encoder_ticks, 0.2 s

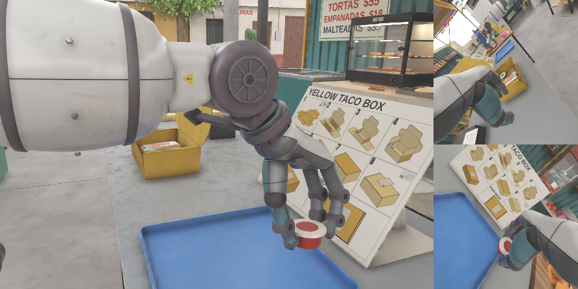R joints 57 73 -34 83 73 -48 -15, 736 -679 118, 6 -20 -98, 97 25 1, 40, tips 22 28 153, 30 88 154, 5 89 154. L joints 41 43 -4 117 83 -86 -54, 603 260 164, 22 -10 -97, -11 99 -13, 49, tips 21 -24 153, 29 -93 155, 6 -94 154. Torso joints 461. Base. Camera 465 -1042 374, 33 90 -28, 94 -35 0
2697,2882,1662,2988,2883,1499,1873,40,22,28,153,30,88,154,5,89,154,2517,2536,2002,3380,2990,1064,1433,49,21,-24,153,29,-93,155,6,-94,154,461,0,0,2048

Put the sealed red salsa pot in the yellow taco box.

2697,2882,1662,2988,2884,1499,1873,25,23,41,150,30,78,152,6,83,152,2517,2536,2003,3380,2991,1064,1433,50,21,-23,153,29,-93,155,6,-93,154,461,0,0,2048
